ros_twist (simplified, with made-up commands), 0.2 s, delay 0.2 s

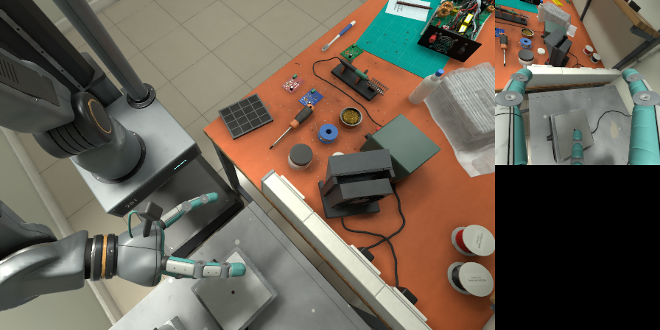R 465 77 283, 48 71 -52, 83 -56 0, 142, tips 0 -82 147, 71 41 147, -71 41 147. Camera 536 122 729, -30 19 -94, 66 75 -6

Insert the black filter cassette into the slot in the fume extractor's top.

twist: {linear: {x: -0.122, y: 0.198, z: -0.068}, angular: {x: -0.45, y: 0.19, z: 0.39}}
gripper: {position: 0.142}
thumb: {thumb_x: 0.000, thumb_y: 0.000, thumb_z: 0.000}
index: {index_x: 0.000, index_y: 0.000, index_z: 0.000}
middle: {middle_x: 0.000, middle_y: 0.000, middle_z: 0.000}
